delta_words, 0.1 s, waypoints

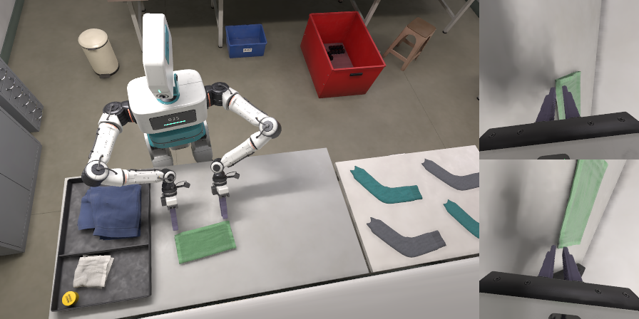R -219 1385 330, 12 67 -73, 27 -73 -63, 18. L 16 1385 391, 14 68 -72, 25 -73 -64, 18. Base. Camera 1429, 6 89 45, 100 -7 0

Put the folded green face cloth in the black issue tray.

R up 23 away 3 tipaway 1 cw 3 tipright 3 L right 5 up 21 away 8 tipaway 0
